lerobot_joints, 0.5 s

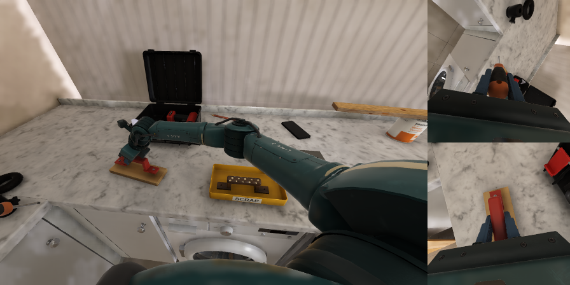R joints 74 7 -82 56 -108 49 4, 649 49 77, 42 42 -80, 70 -71 -1, 25. L joints 96 78 -84 140 -116 78 149, 420 272 248, 64 0 -77, 76 -10 64, 32. Torso joints 493. Base. Head -28 39. Camera 105 -40 521, 68 -36 -64, -47 -88 0
{"right_j1.pos": 73.8, "right_j2.pos": 7.4, "right_j3.pos": -82.3, "right_j4.pos": 55.9, "right_j5.pos": -108.4, "right_j6.pos": 49.0, "right_j7.pos": 4.5, "right_grip.pos": 23, "left_j1.pos": 95.9, "left_j2.pos": 77.9, "left_j3.pos": -83.8, "left_j4.pos": 140.2, "left_j5.pos": -115.8, "left_j6.pos": 78.3, "left_j7.pos": 149.0, "left_grip.pos": 29, "t1.pos": 492.7, "forward.pos": 0.0, "left.pos": 0.0, "turn_left.pos": 0.0, "pan.pos": -28.1, "tilt.pos": 39.5}

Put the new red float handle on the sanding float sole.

{"right_j1.pos": 72.0, "right_j2.pos": 6.3, "right_j3.pos": -82.7, "right_j4.pos": 53.5, "right_j5.pos": -108.6, "right_j6.pos": 47.1, "right_j7.pos": 3.1, "right_grip.pos": 0, "left_j1.pos": 95.9, "left_j2.pos": 77.9, "left_j3.pos": -83.8, "left_j4.pos": 140.3, "left_j5.pos": -115.8, "left_j6.pos": 78.3, "left_j7.pos": 149.1, "left_grip.pos": 0, "t1.pos": 492.8, "forward.pos": 0.0, "left.pos": 0.0, "turn_left.pos": 0.0, "pan.pos": -28.1, "tilt.pos": 39.5}
